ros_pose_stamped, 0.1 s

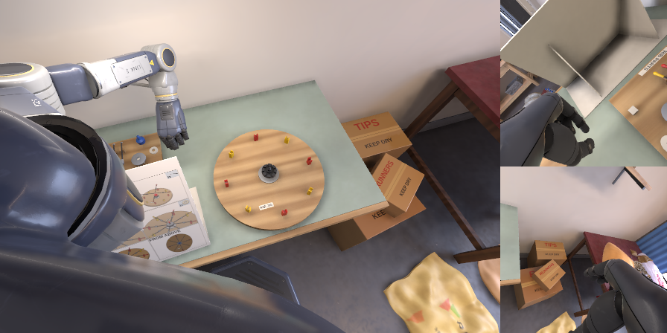R 363 -401 1252, 0 0 -100, 100 0 0, 96, tips 15 -12 123, 21 106 124, 4 106 125, -13 107 122, -28 104 102. L 360 408 893, -1 -2 -100, 85 53 -2, 2, tips 15 -34 124, 16 -60 126, 6 -44 74, -10 -40 66, -22 -39 59. Base. Head 25 62. Camera 91 27 1505, 42 20 -88, 42 -91 0
right_pose: {position: {x: 0.3627, y: -0.4007, z: 1.2524}, orientation: {x: -0.707, y: -0.707, z: 0.000, w: 0.002}}
right_gripper: {position: 0.0960}
right_thumb: {thumb_x: 0.0149, thumb_y: -0.0121, thumb_z: 0.1231}
right_index: {index_x: 0.0211, index_y: 0.1057, index_z: 0.1242}
right_middle: {middle_x: 0.0039, middle_y: 0.1063, middle_z: 0.1253}
right_ring: {ring_x: -0.0125, ring_y: 0.1067, ring_z: 0.1216}
right_little: {little_x: -0.0281, little_y: 0.1044, little_z: 0.1022}
left_pose: {position: {x: 0.3603, y: 0.4085, z: 0.8929}, orientation: {x: -0.485, y: -0.875, z: 0.011, w: 0.002}}
left_gripper: {position: 0.0023}
left_thumb: {thumb_x: 0.0148, thumb_y: -0.0343, thumb_z: 0.1239}
left_index: {index_x: 0.0156, index_y: -0.0595, index_z: 0.1258}
left_middle: {middle_x: 0.0063, middle_y: -0.0436, middle_z: 0.0744}
left_ring: {ring_x: -0.0100, ring_y: -0.0405, ring_z: 0.0657}
left_little: {little_x: -0.0216, little_y: -0.0392, little_z: 0.0595}
base: {forward: 0.0000, left: 0.0000, turn_left: 0.000}
head: {pan: 0.439, tilt: 1.081}

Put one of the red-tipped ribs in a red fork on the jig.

right_pose: {position: {x: 0.3624, y: -0.4007, z: 1.2526}, orientation: {x: -0.707, y: -0.707, z: 0.000, w: 0.001}}
right_thumb: {thumb_x: 0.0149, thumb_y: -0.0120, thumb_z: 0.1231}
left_pose: {position: {x: 0.3384, y: 0.4425, z: 0.8923}, orientation: {x: -0.602, y: -0.798, z: 0.006, w: 0.005}}
left_gripper: {position: 0.0026}
left_thumb: {thumb_x: 0.0147, thumb_y: -0.0339, thumb_z: 0.1240}
left_index: {index_x: 0.0156, index_y: -0.0601, index_z: 0.1258}
left_middle: {middle_x: 0.0063, middle_y: -0.0436, middle_z: 0.0737}
left_ring: {ring_x: -0.0100, ring_y: -0.0405, ring_z: 0.0656}
left_little: {little_x: -0.0212, little_y: -0.0393, little_z: 0.0590}
base: {forward: -0.0001, left: 0.0000, turn_left: 0.000}
head: {pan: 0.436, tilt: 1.081}
